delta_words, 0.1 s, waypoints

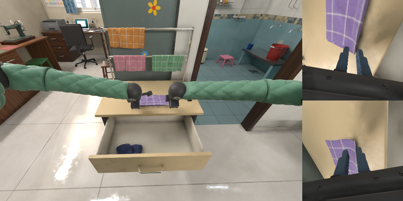R 127 521 607, -2 84 54, 4 54 -84, 18. L -92 521 600, -2 84 55, 2 55 -84, 18. Base. Head 0 39. Camera 1362, 0 64 77, 100 0 0

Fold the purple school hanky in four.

R up 4 tipnear 2 ccw 2 tipright 1 open 3 L left 4 up 4 near 1 tipnear 1 B500500500
